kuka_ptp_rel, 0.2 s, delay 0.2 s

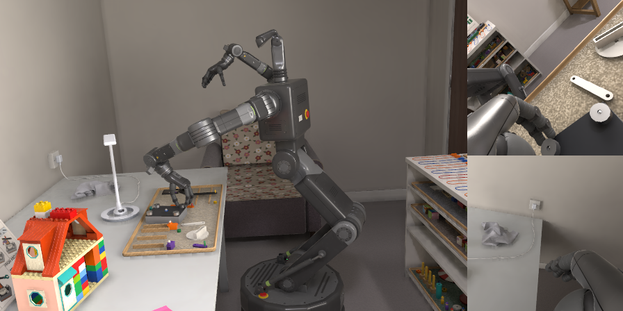R joints 106 61 -63 102 -82 83 -133, 461 -226 478, -5 41 -91, 99 12 0, 96, tips 15 -12 123, 21 106 124, 4 106 125, -13 107 122, -28 104 102. L joints 71 70 -92 85 101 -100 -155, 309 461 57, 0 0 -100, 98 19 0, 21, tips 15 -28 124, 24 -64 125, 6 -64 126, -10 -42 56, -22 -42 51. Torso joints 284. Base. Camera -648 1992 696, 41 -88 -24, -91 -40 -7

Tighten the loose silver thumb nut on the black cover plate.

L: PTP_REL {A1 -2.51, A2 2.84, A3 2.12, A4 -1.46, A5 7.20, A6 5.60, A7 10.80}
L: GRIP(34.8)
L: SET_thumb({thumb_x -0.1, thumb_y 3.4, thumb_z 0.0})
L: SET_index({index_x 0.0, index_y -4.7, index_z -0.1})
L: SET_middle({middle_x 0.0, middle_y -4.7, middle_z 0.0})
L: SET_ring({ring_x 0.1, ring_y 1.0, ring_z 6.1})
L: SET_little({little_x -0.4, little_y 1.0, little_z 3.1})
